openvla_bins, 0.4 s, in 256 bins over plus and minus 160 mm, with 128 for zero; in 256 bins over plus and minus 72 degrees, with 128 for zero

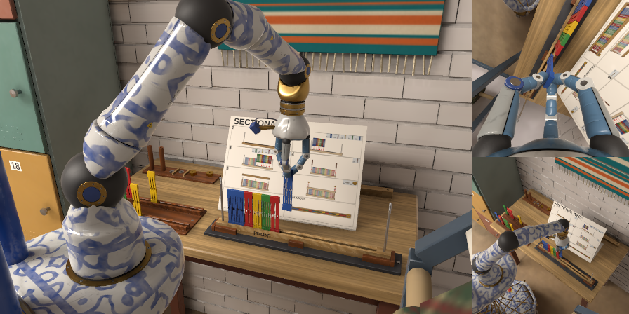R 134 34 1034, 0 94 35, 39 -32 87, 4, tips 0 -12 146, 8 6 144, -5 6 145. Base. Camera 664, -3 -92 -39

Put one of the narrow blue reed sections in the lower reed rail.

130 170 146 128 128 128 10 128 129 128 130 128 129 127 127 128 128 128 128
